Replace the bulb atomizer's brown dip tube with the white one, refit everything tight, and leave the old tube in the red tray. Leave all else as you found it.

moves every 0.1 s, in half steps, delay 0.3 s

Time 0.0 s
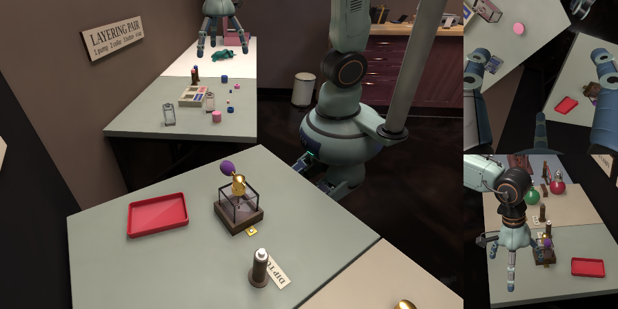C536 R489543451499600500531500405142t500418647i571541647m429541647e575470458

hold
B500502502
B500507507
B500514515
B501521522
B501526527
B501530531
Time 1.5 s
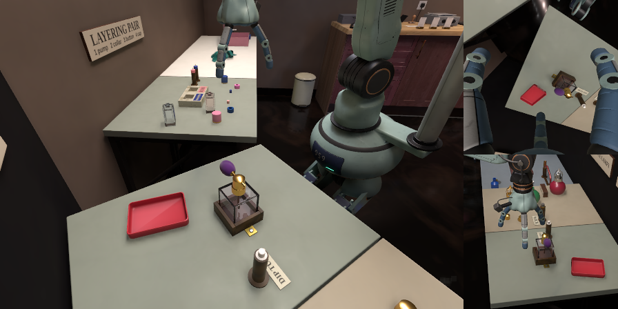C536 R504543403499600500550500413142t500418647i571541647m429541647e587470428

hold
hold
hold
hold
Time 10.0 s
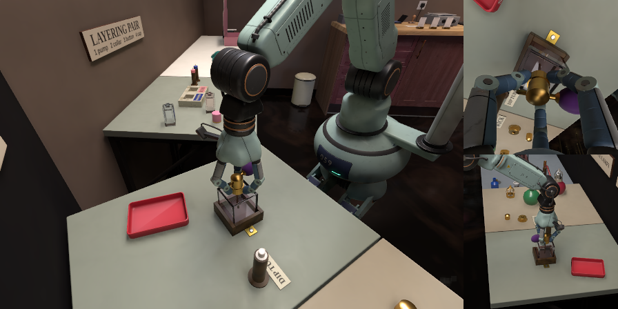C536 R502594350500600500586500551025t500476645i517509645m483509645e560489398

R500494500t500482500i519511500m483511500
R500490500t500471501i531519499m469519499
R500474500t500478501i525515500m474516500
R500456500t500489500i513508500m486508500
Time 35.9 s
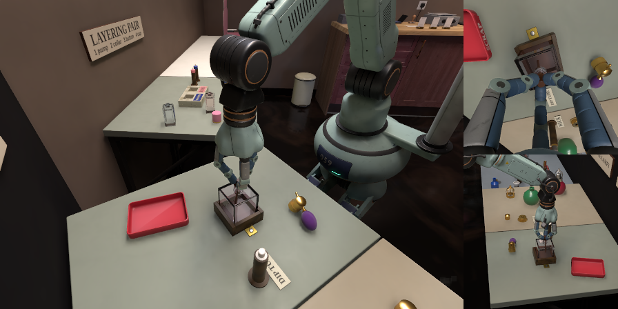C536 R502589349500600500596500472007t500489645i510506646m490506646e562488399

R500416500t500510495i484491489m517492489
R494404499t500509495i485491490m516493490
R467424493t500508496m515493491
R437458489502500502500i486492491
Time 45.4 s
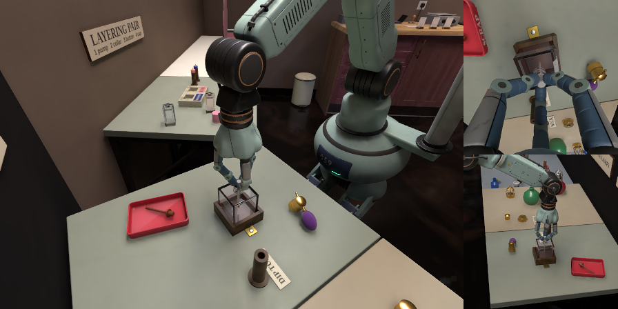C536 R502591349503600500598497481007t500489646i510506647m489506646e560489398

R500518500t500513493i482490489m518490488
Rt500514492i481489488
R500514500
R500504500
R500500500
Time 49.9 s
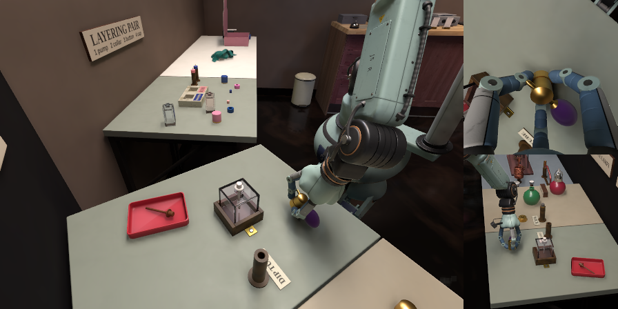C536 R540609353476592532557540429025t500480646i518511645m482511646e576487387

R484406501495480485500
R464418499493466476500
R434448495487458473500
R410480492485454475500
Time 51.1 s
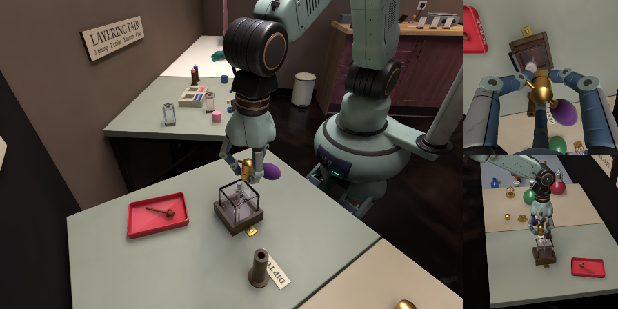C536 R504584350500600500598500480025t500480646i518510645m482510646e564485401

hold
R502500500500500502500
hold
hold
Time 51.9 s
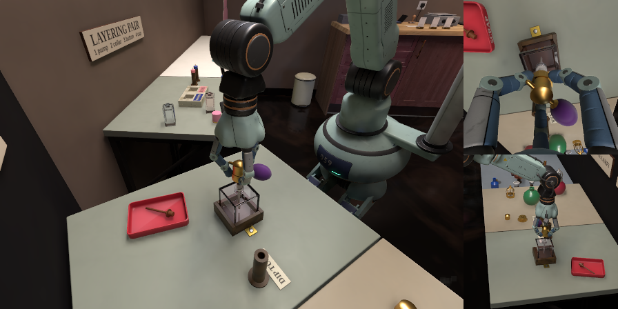C536 R502585349500600501598501481025t500480646i518510645m482510646e563487400

R500522500
R500516500
R500512500
R500510500
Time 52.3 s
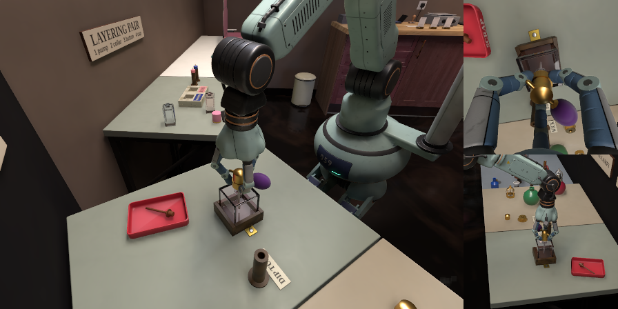C536 R502590349499600505598502481025t500480646i518510645m482510646e561489397

hold
hold
R500502500502516500500
R500502500502538500500
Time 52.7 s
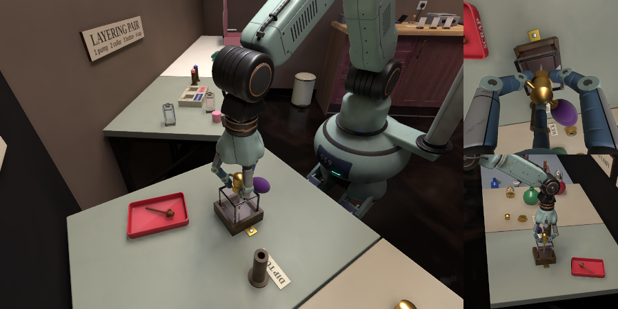C536 R502593349499600505598502481025t500480646i518510645m482510646e561489397

R500502500500566500500t500516492i479490489m519489489
R500502502500588500500
R500502502500598500500
R502502500500600500500
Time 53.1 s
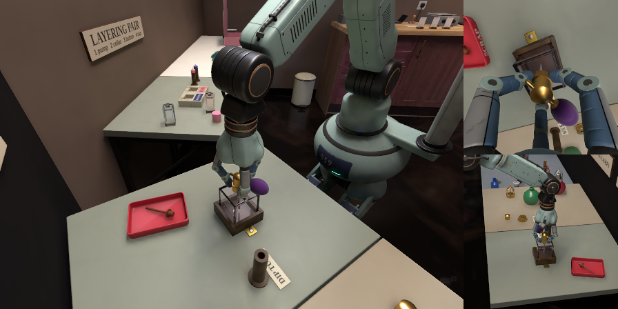C536 R502593349500600505589502455025t500480646i519510645m483511645e560490396

R502502500500602500500
R500502500500602500500
R500502500500600500500
R502502500500600500500
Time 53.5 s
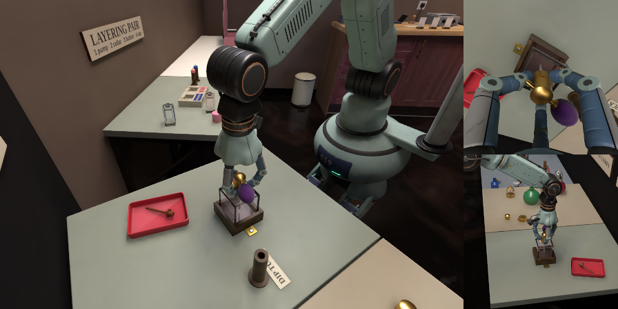C536 R502593349503600503535502406025t500480645i518510645m482511645e559490397

R502502500500600500500
R500502500500602498500
R500502500500602500500
R500502498500600500500
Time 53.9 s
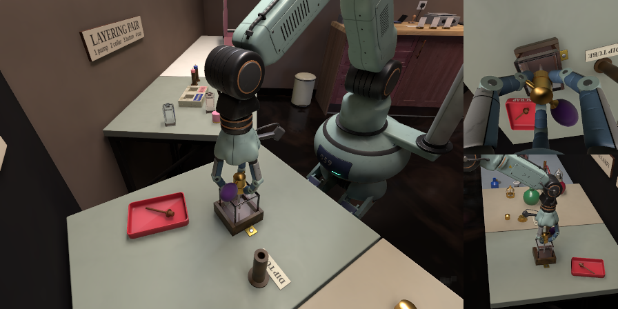C536 R502593349505600500461502408025t500480645i518511645m482511645e559490398

R502502498500598500500
R500502500500600500500
R500502500500600500500
R500502498502600500500
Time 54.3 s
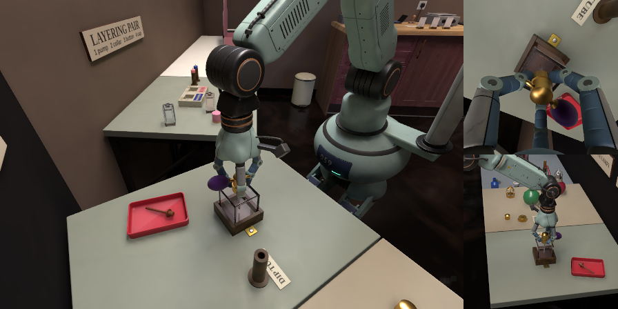C536 R502593349504600496409502460025t500480645i518511645m482511645e560489399

R500502498502600500500
R500502500500600500500
R500502500500600500500
R500502500500596500500
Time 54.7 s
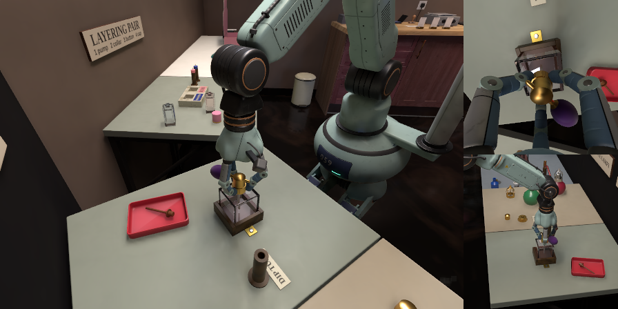C536 R502593349501600495403502525025t500480645i518511645m482511645e561488399

R500502498500580500500
R500502498500560500500
R500502500500534500500
hold
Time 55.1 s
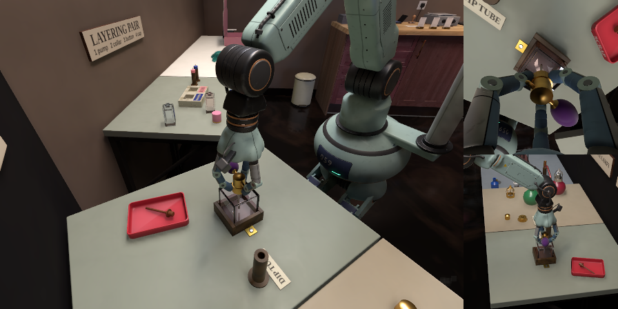C536 R502593349497600495444502583025t500480645i518511645m482511645e562487400

hold
R500500500t500512495i484492492m514491493
Rt500504498i494497498m505497498
Rt500499500i501500500m499500500
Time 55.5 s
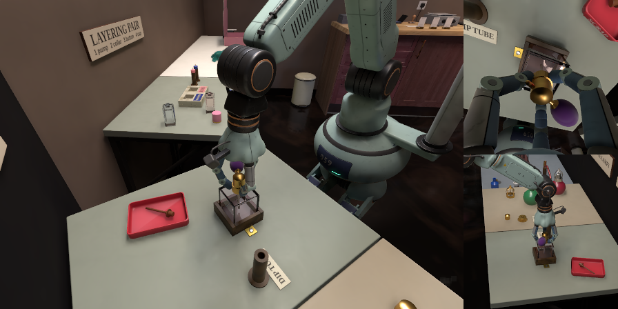C536 R502593349497600496463502593026t500480646i519511646m482511646e562487400

R500498500t500497500i502501500m498502500
R500496500t500495500i504502500m496502500
R500490498t500482500i515509500m484509500
R500472500t500472500i525515500m475514500
R500456500t500474500i522513500m477513500
R500446500505500497500t500485500i514508500
R498446500509496494500m494503500
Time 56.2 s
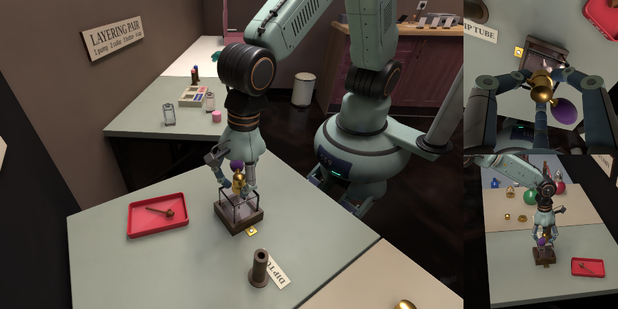C536 R502591349497600496463502593049t500467646i528516646m472517646e563486400

R498464500507476495500
R498482500503452496500
R500494500500424498500m499500500
R500498500498406500500t500499500
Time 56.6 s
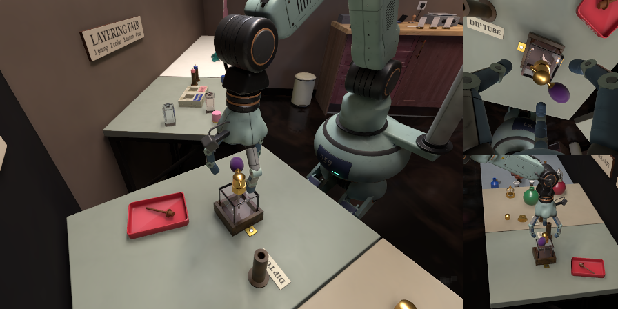C536 R502580349499600500460500592090t500447646i546526646m454527646e564485401

R500500500498398500500
R500500500500396500500
R500500500500396500500
R500500500500396500500
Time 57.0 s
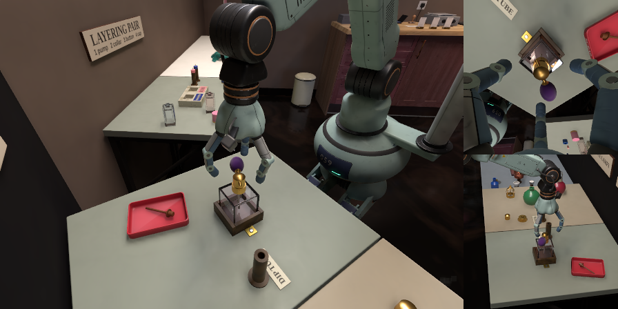C536 R502579349500600500415500553091t500446646i546527646m453527646e564485401

R500500500500396500500
R500500500500398500500
R500500500500414498500
R500500500500436498500
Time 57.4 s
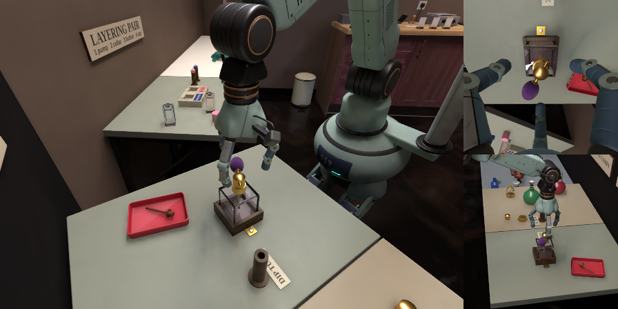C536 R502579349500600500403500477091t500446646i546527646m453527646e565485401

R500500500500466500500
hold
R500500500
hold
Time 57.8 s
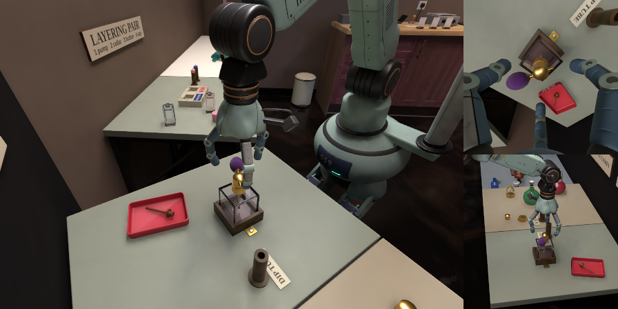C536 R502579349500600500430500428091t500446646i546527646m453527646e564485401

R500504500t500506500i495497500m506497500
R498524500t500512500i489494500m511494500
R498548500500498500500t500512500m511494500
R498560500t500512500i490494500m510494500
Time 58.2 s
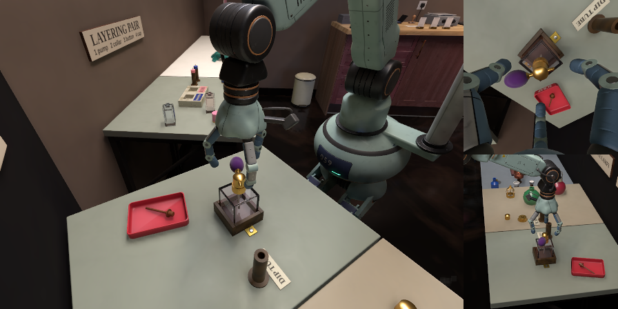C536 R502579349500600500432500427089t500447646i546526646m454526646e564485401

R500558502t500511500i490494500m510494500
R500540502t500511500i490494500m510494500
R500524500t500511500i490494500m510494500
R500510498t500511500i490494500m510494500
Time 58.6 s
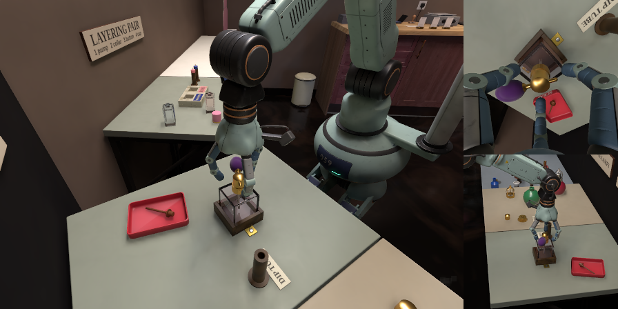C536 R502589349500600500432500426063t500461646i535520647m466520646e562487399

Rt500511500i490494500m510494500
Rt500502499i496498499m503498499
R500500500500504500500t500507497i490495496m509495496
R500500500500518500500t500512494i484491491m515491491
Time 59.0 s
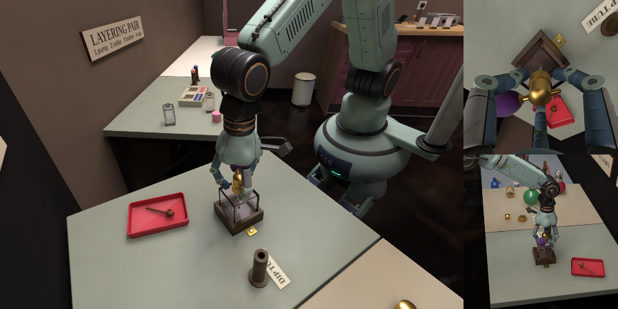C536 R502594349500600500432500426032t500477646i521512647m479512647e560489398

R500500500500536500500t500516493i480489489m520489489
R500498500500566500500m518489490
R500498500500590500500t500514494i482490490
R500498500500600500500
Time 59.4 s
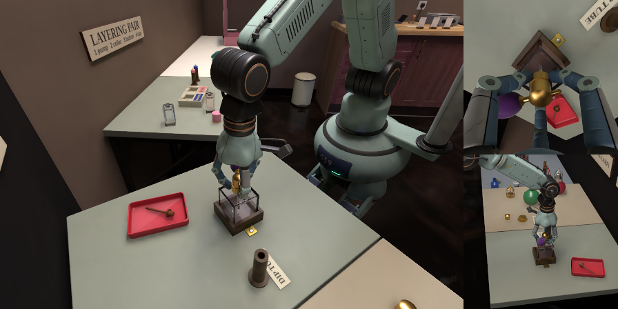C536 R502594349500600500423500436025t500479645i518510645m482510645e560489398

R500498500500604502500
R500498500502602502500
R500498500500602500500
R498500500500602500500
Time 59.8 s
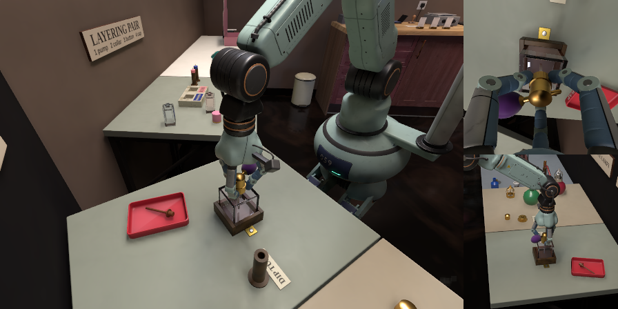C536 R502594349500600500400500504025t500479645i518510645m482510645e560489398

R498500500500604500500
R500498500500602500500
R500498500502602500500
R500500500502602500500
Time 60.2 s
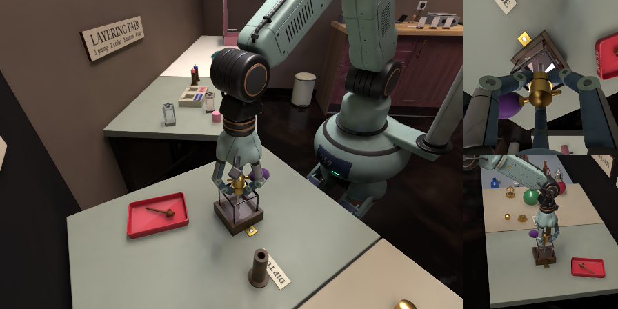C536 R502594349500600500431500573025t500479645i518510645m482510645e560489398

R500500500500602500500
R500500500500604500500
R500500500502600500500
R500500500502584500500
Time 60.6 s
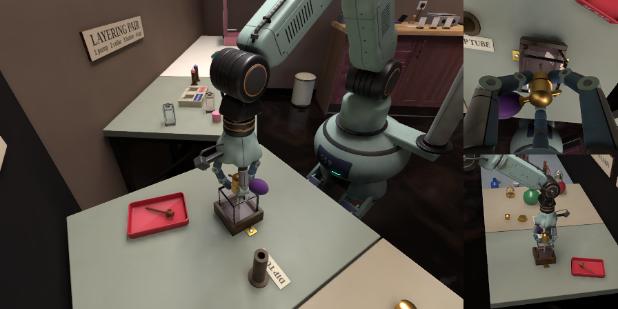C536 R502594349500600500491500600025t500479645i518510645m482510645e560489398

R500500500500564500500
R500498500500534500500
hold
hold
